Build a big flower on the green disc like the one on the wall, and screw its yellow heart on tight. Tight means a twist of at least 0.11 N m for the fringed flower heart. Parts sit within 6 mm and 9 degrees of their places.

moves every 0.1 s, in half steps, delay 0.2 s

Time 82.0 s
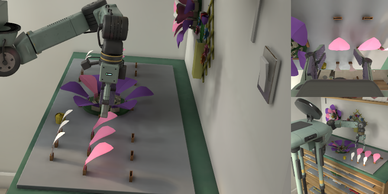C522 R483642568494600500502500400082e466593655

hold
R500518502
R500536502500502500500
R500540500
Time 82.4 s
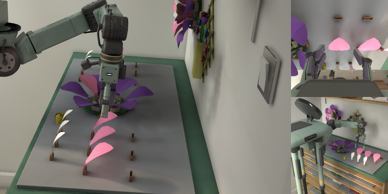C522 R483642568494600500501500400082e466593655

R500528500500500500487
hold
R500502500
R500496500
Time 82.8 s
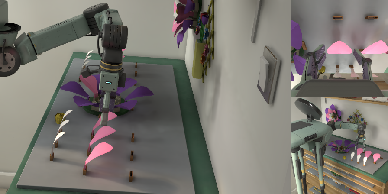C522 R483649568494600500501500400082e467596656

R500496500
R500496500
R500496500500500500497
R500496500500500500509
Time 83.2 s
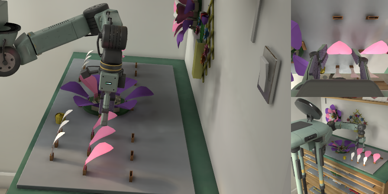C522 R483649568494600500501500400070e467596656

hold
hold
hold
hold
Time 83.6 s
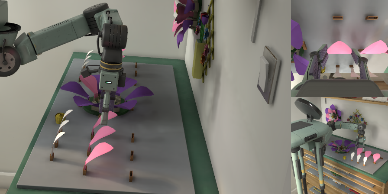C522 R483648568494600500501500400069e467596656

hold
R500498500
R500496500
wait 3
R500488500
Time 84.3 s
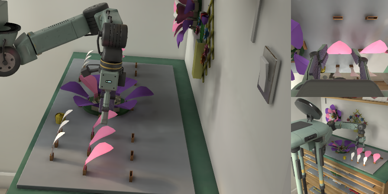C522 R483647568494600500501500400069e467596656

R500472500
R500446500e490472492
R500428502500502500500e486464490
R496424510500514500500e486470496
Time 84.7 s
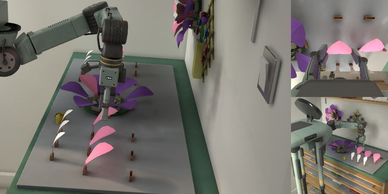C522 R483643568494600500501500400069e467595656

R492438522500532500500
R485460542500560500500
R477482558500586498500e497530542
R473496567500600498500e497540552
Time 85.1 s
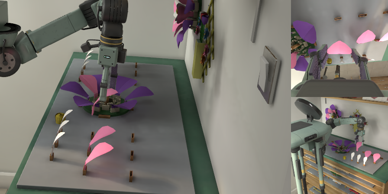C522 R481628573494600501477500403069e464590657

R471500573500608498500e481524564
R470506575500612500500e463504571
R470510575498610500500e454504575
R470516575498612500500e450510577
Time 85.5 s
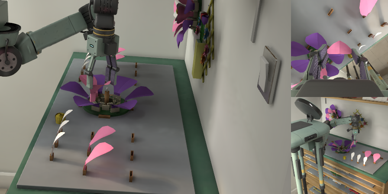C522 R476628586498600503422500438069e462595666

R470524575498612500500e442512579
R471532573498610500500e438518577
R468536575500612502500e432520577
R471534571500606502500e431516567
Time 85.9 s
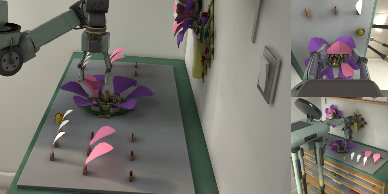C522 R470632602501600501401500515069e451597683

R473528565500598502500e431514559
R481520548500572502500e443504541
R487512530500548502500e457496525
R494506514500522502500e478492510
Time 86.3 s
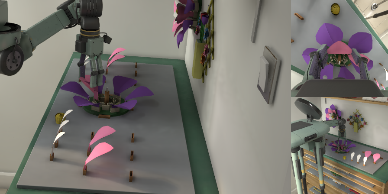C522 R463639618500600500441500580069e434601700

hold
R502500500500502500500
hold
hold
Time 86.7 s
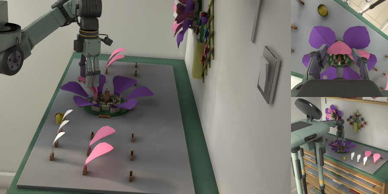C522 R462640619500600500449500586069e431601701

R498504500502498500500
R498508500
R498512500
R500514500
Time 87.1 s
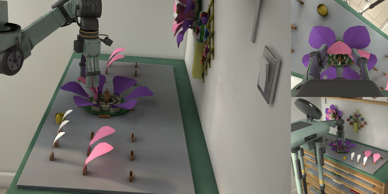C522 R462640619500600501449499586069e431601701

R500518500
R500520500
R500520500
R500514500
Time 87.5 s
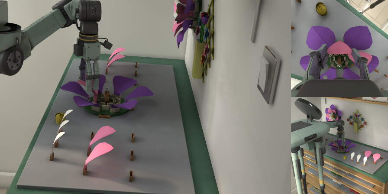C522 R462644619500600501449499586069e431603701

hold
R498502500
hold
hold
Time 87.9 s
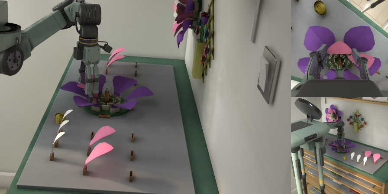C522 R462646619500600501449499586069e431604702

R500500500500500500504
hold
R500498500
R500486500
